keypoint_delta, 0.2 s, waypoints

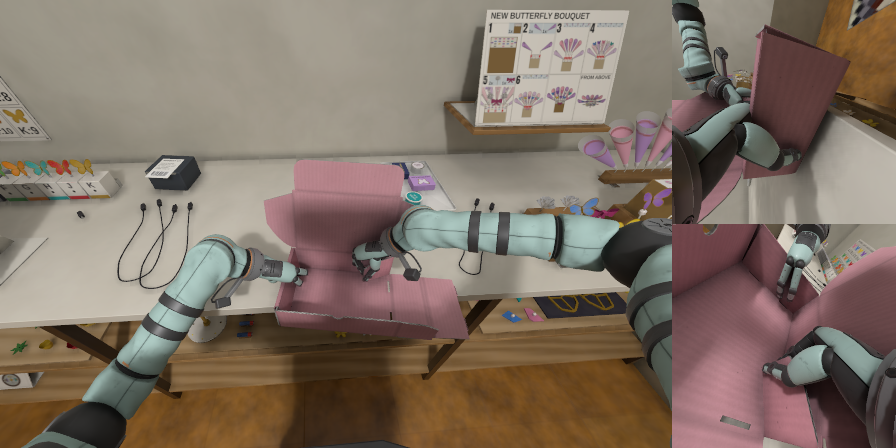R 73 521 361, 1 100 1, -95 0 31, 0, tips 26 32 104, 17 34 103, 4 35 100. L -97 521 346, 15 88 46, -99 12 10, 11, tips 14 -25 104, 24 -48 104, 3 -49 103. Base. Camera 1369, 1 70 71, 100 -1 0

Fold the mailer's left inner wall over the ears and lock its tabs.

R501509501499499497499499498t493532483i498485491m500500500 L498499499513498499493501501t501467484i493515493m500502498
